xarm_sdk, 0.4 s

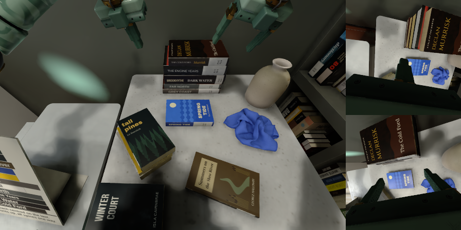R 654 -98 1003, 27 29 -92, 20 -95 -24, 101. L 644 181 987, 26 -18 -95, 5 -98 20, 0. Base. Head 9 52. Camera 224 12 1189, 61 9 -78, 15 -99 0
right.set_servo_cartesian([654.3, -97.6, 1002.6, -165.3, -18.6, 7.2])
right.set_gripper_position(777)
left.set_servo_cartesian([644.2, 180.6, 986.6, 168.2, -14.1, 5.9])
left.set_gripper_position(0)
base.move(0.0, 0.0, 0.0)
head.move(8.6, 51.6)

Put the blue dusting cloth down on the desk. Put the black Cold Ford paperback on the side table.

right.set_servo_cartesian([744.3, -77.1, 980.5, -160.0, -26.5, 8.4])
right.set_gripper_position(831)
left.set_servo_cartesian([731.9, 136.4, 962.2, 168.2, -14.0, 8.2])
base.move(0.0, 0.1, 0.0)
